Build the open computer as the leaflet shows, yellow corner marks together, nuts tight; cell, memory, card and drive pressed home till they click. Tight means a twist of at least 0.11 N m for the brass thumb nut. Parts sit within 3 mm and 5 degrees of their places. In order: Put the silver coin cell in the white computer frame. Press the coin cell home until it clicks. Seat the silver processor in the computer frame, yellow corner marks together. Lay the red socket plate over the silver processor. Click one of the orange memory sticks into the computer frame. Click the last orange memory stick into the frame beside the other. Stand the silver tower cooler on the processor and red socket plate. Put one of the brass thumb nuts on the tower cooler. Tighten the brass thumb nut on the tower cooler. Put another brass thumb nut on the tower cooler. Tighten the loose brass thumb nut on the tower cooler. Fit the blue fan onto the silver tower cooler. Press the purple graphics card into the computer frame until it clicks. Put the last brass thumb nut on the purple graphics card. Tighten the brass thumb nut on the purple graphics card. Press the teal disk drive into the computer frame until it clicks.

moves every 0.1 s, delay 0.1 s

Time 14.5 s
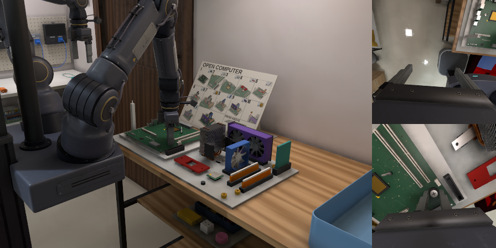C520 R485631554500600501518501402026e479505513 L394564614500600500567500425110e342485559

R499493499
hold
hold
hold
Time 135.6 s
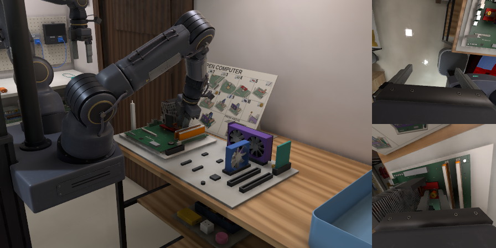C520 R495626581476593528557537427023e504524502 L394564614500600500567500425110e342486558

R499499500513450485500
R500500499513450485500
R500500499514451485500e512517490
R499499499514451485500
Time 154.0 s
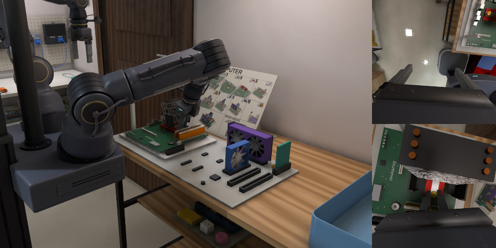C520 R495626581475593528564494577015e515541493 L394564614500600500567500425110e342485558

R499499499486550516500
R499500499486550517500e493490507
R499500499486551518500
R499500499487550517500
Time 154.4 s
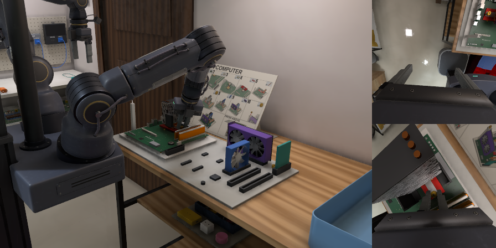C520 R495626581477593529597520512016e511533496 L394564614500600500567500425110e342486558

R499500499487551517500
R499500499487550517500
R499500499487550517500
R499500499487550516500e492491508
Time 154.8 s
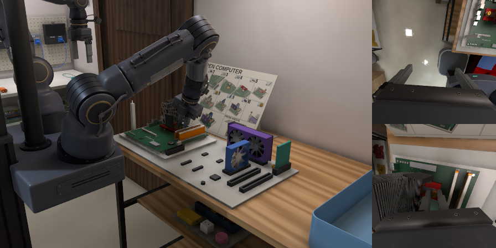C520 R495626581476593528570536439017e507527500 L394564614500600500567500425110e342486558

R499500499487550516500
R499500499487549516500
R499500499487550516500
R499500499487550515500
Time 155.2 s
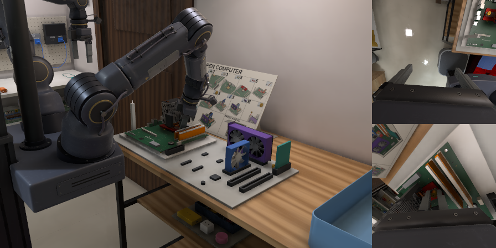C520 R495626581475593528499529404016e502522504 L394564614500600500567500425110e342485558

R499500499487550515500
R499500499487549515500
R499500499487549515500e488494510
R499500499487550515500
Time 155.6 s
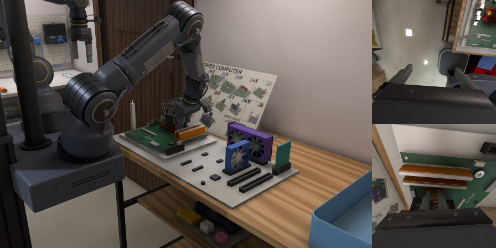C520 R495626581475593528429502430015e496518509 L394564614500600500567500425110e342485558

R499500499486549516500
R499500499489538513500
R499500499494519507500
R499500499499504503500
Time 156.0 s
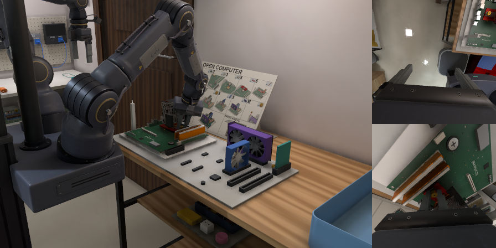C520 R495626581477593529403478493016e490514514 L394564614500600500567500425110e342485558

hold
hold
R499500499500499502510
R499500499500500502507
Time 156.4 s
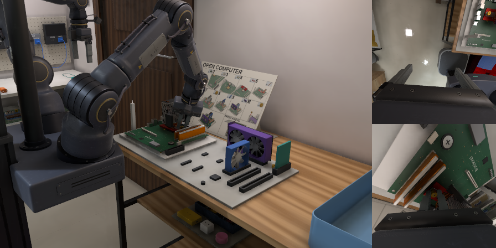C520 R495626581477593529403477497016e489514514 L394564614500600500567500425110e342485558

hold
hold
hold
R500500500500499500500
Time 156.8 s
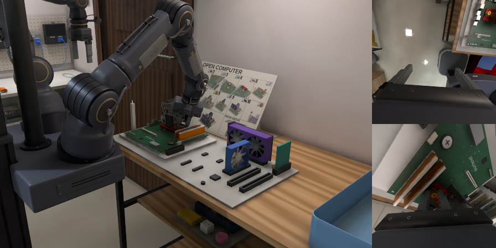C520 R495626581476593529403475497023e490515514 L394564614500600500567500425110e342485558

R500500500503488496500
R499500500508469490500
R499500500512455486500e516508488
R500500500513451485500
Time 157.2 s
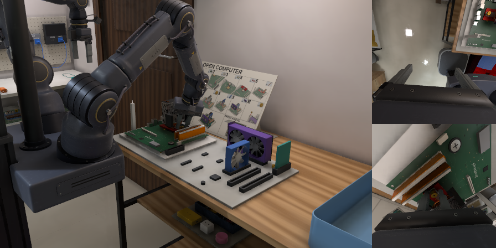C520 R495626581476593528405483475023e491515513 L394564614500600500567500425110e342485558

R500500500514449485500
R499500500514449485500
R500499499513451485500
R502498499513451485500
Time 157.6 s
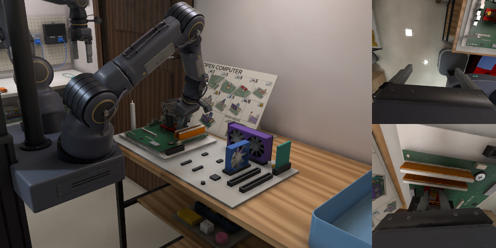C520 R494626581475593528449512415023e498519507 L394564614500600500567500425110e342486558

R501498501514451485500
R500499502514451485500
R499500500514450485500
R500500499514450485500e514515489
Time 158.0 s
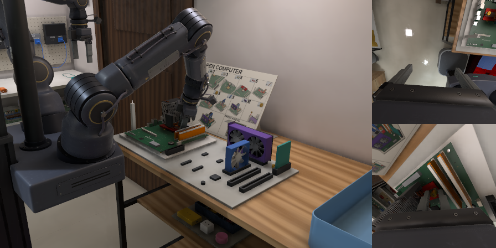C520 R495626581475593528523534409023e503523503 L394564614500600500567500425110e342486558

R500500499513451485500
R500500499513450484500
R499500500513451485500
R499500500513451485500e512518490
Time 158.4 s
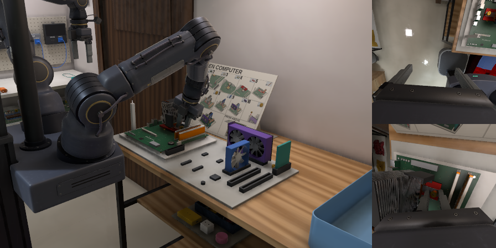C520 R495626581476593528585534460023e508529499 L394564614500600500567500425110e342486558

R500500500514450485500
R500500499514449485500
R499500500514450485500
R499500500513451485500
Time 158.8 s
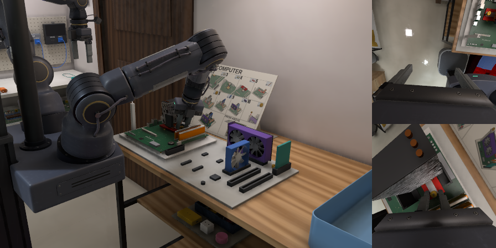C520 R495626581476593528592513536023e513536495 L394564614500600500567500425110e342485558

R499500499513450484500
R500499499513451485500
R500499499514451485500e507518493
R500499501514451485500
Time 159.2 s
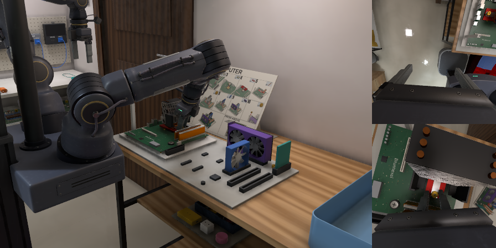C520 R495626581476593528542484589023e516542492 L394564614500600500567500425110e342485558

R500499502514450485500
R500500500514450485500
R500500499514451485500e504516495
R499500499513451484500
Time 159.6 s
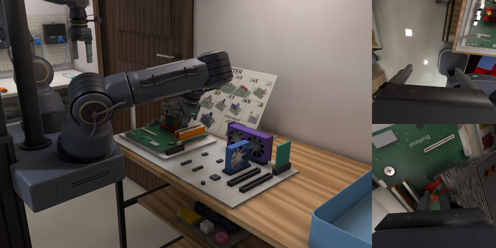C520 R495626581475593529466464587023e518549490 L394564614500600500567500425110e342485558

R499500500514450484500
R499499500514450485500e502514499
R500500500510462488500
R499500499505481494500
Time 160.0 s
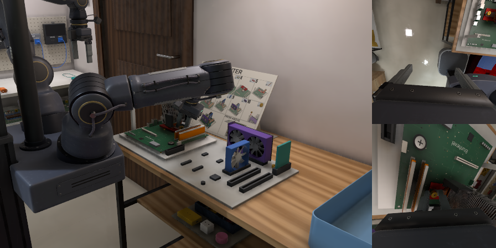C520 R495626581475593529411467530023e519555489 L394564614500600500567500425110e342486558

hold
hold
R499500500500500500477
hold
hold
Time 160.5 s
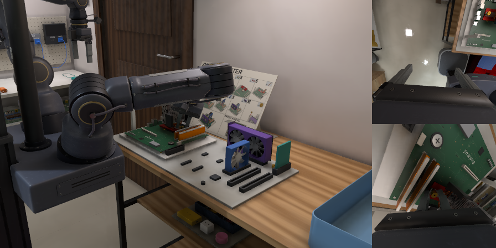C520 R495626581476593528405471513023e519556488 L394564614500600500567500425110e342486558

hold
hold
hold
R499500499497512504500
R499500499492532510500e500497500
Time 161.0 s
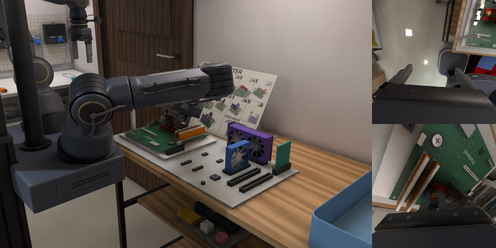C520 R495626581476593528405471513017e519556489 L394564614500600500567500425110e342486558

R499500499489545514500
R499500499488549516500
R499500499487549516500
R499500499487550516500
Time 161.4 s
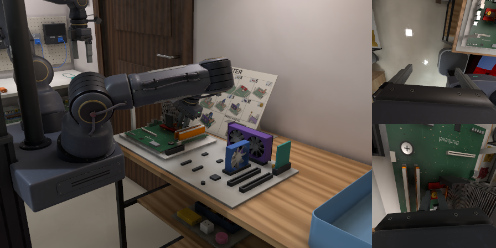C520 R495626581476593529436463567017e519552489 L394564614500600500567500425110e342485559

R500500499487549515500e497490503
R500500499487550516500
R500500499487551516500
R499500499487550515500
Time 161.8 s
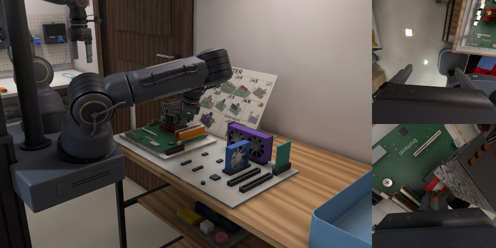C520 R495626581476593529509473596016e517546491 L394564614500600500567500425110e342485558

R499500499486550515500
R499500499486550515500e494488507
R499500499487549515500
R499500499487549516500
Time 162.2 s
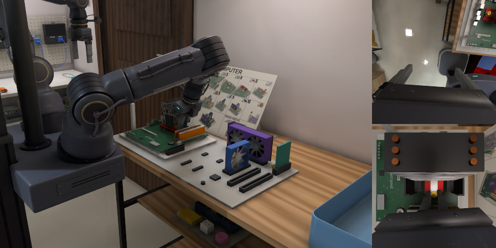C520 R495626581476593528577500564015e514539493 L394564614500600500567500425110e342486558

R499500499486549517500
R499500499486550517500
R499500499486550517500
R499500499487550517500
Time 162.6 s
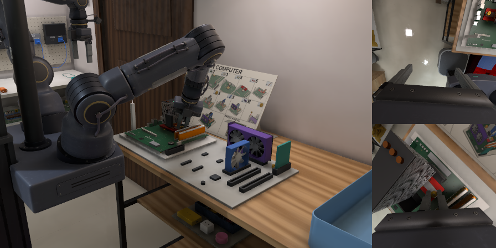C520 R495626581477593529595528484016e509530498 L394564614500600500567500425110e342486558

R499500499487550517500e493492507
R499500499487549516500
R499500499487549516500
R499500499487550516500
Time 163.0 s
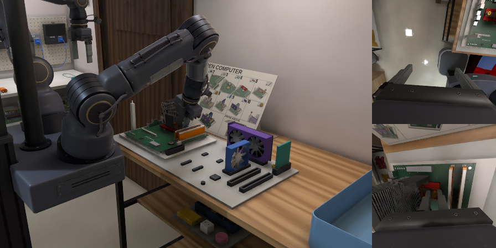C520 R495626581476593528557537426017e506527501 L394564614500600500567500425110e342486558

R499500499487551516500
R499500499487551516500
R499500499487550515500
R499500499487549515500e490492509
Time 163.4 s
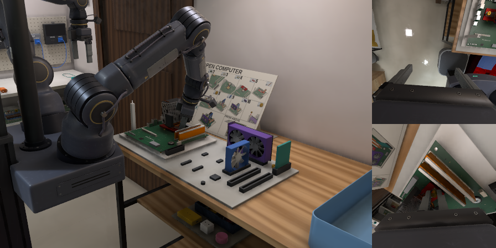C520 R495626581475593528480524405016e501521505 L394564614500600500567500425110e342486558

R499500499490538512500
R499501499496518505500
hold
hold
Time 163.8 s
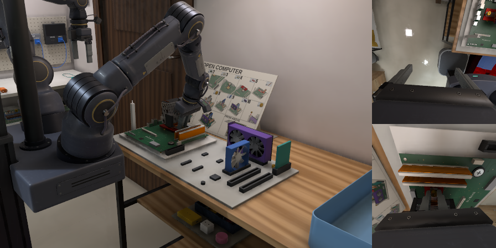C520 R495626581475593528432504426015e497519508 L394564614500600500567500425110e342485558

R499501499500500500510
R499501499500500500508
hold
R499500500501500500500
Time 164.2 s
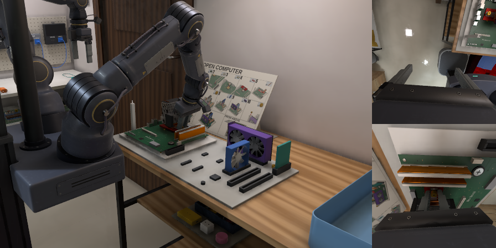C520 R495626581475593528432504427025e497519508 L394564614500600500567500425110e342485558

hold
R500499499
hold
R500499499
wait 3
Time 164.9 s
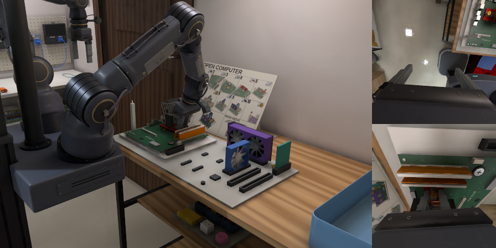C520 R495626581475593529432504427023e497519508 L394564614500600500567500425110e342485558

R501487497
R504475492
R514474478498501498500
R524479464496502497540
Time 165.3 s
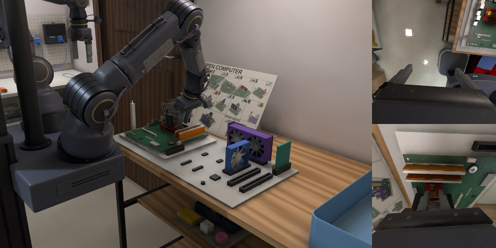C520 R496619579476593528432504427023e496515505 L394564614500600500567500425110e342485558

R530482456495502496540
R531484454494502496540
R531484454494502495540
R531484454494502495540e495487474
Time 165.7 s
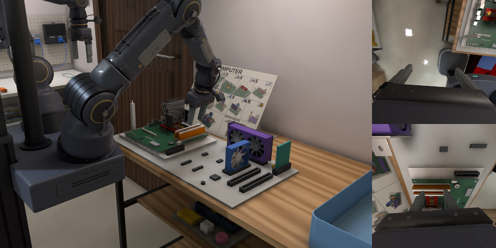C520 R509612560482596522429503429054e494506494 L394564614500600500567500425110e342485558

R530484455494503495540e496489476
R530484455493503495532
R530484455493502496500
R531484454494502496500
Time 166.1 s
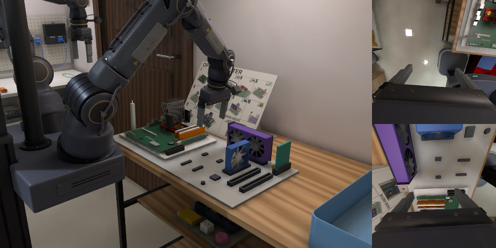C520 R525604538491599512427501432108e491499481 L394564614500600500567500425110e342485558

R531484453494502495500
R530487455493503495500
R526501461494502496500
R522516467495502497500
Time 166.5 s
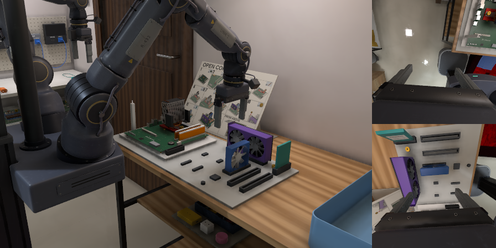C520 R536599521497600504424501435108e489497475 L394564614500600500567500425110e342485559

R514524479
R504522493499500499500
R499513498499500499500
R499504499
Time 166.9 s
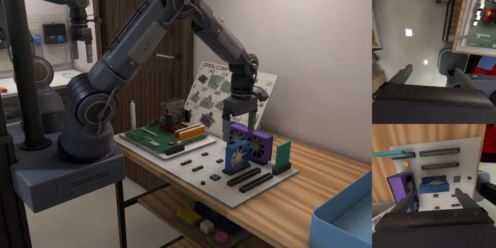C520 R541609513499600500424500435108e493500476 L394564614500600500567500425110e342485559

hold
hold
R499507500
R499515501
R499520500
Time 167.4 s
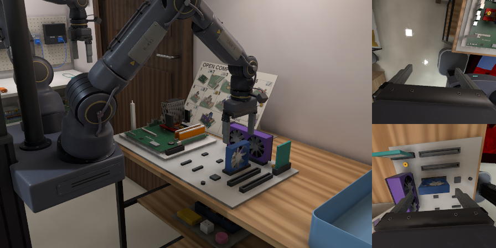C520 R541610513500600500424500435108e494501477 L394564614500600500567500425110e342485558

R499521499
R499517499e509509501
R499511500
R500505500
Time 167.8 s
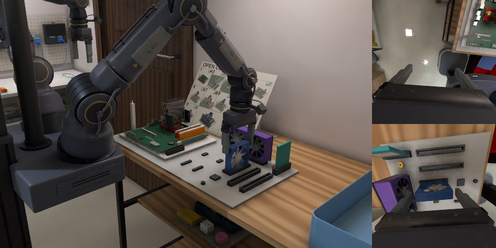C520 R541619513500600500424500436108e498505479 L394564614500600500567500425110e342485558

hold
R499499499
R499499499500499500495
hold
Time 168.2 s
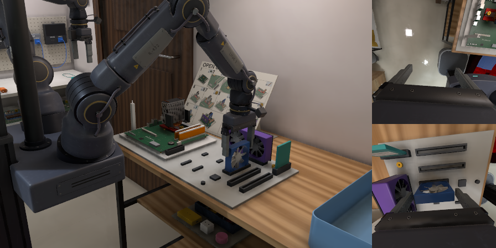C520 R541620513500600500424500435108e498506479 L394564614500600500567500425110e342485558

hold
hold
R499499500501500500495
hold
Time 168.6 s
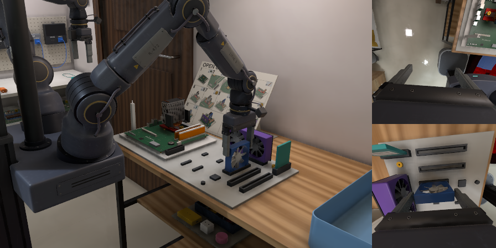C520 R541620513500600500424500435098e498506479 L394564614500600500567500425110e342485558

R499499499500500500495
hold
R500500500500500500495
hold
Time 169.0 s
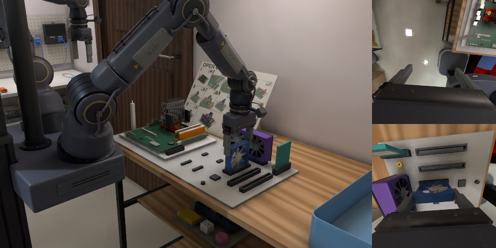C520 R541620513499600500424500435092e498506479 L394564614500600500567500425110e342485558

hold
hold
R498487502500500499495
R495476506
R485475520
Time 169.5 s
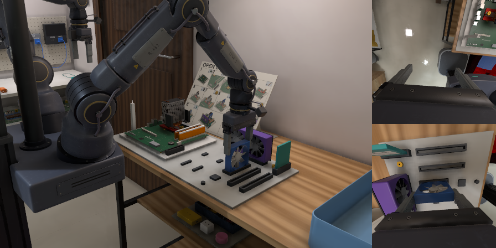C520 R541618514500600500424500435091e497505478 L394564614500600500567500425110e342485559

R475479534
R471482541
R470484542
R469485543
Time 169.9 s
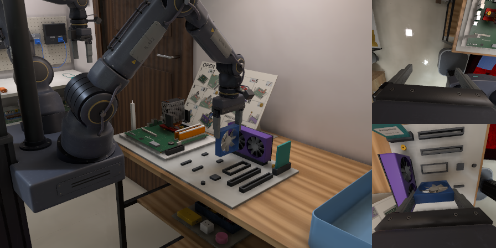C520 R532609527500600500424500435091e491500483 L394564614500600500567500425110e342485558

R469485542
R469484543
R470484543e491501519
R470485542
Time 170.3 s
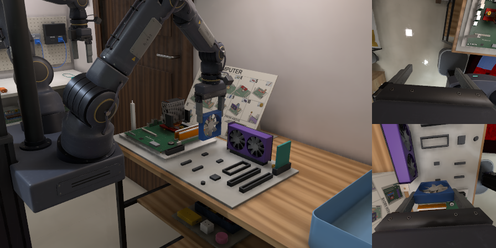C520 R519602546500600500424500435091e485498492 L394564614500600500567500425110e342485558

R470485541
R469484543
R471485541
R471485541
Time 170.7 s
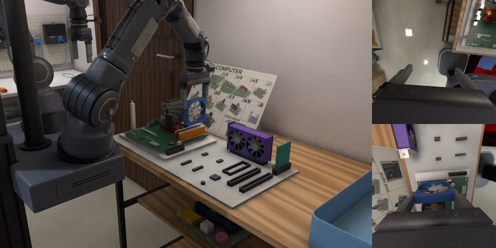C520 R506596565500600500424500435091e480499501 L394564614500600500567500425110e342486558

R473486538
R478489529
R484492520
R492496510
